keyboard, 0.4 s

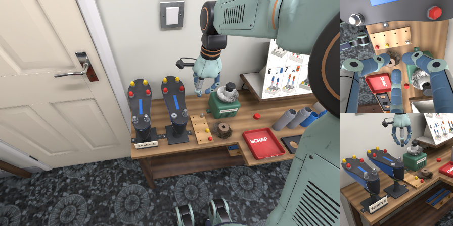R 123 403 424, 0 100 0, 52 0 85, 23, tips 0 -20 146, 18 9 147, -17 10 147. Base. Head -9 52. Camera 647, 0 79 62, 100 0 0

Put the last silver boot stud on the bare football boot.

> d26 f6 w28 q43 x1
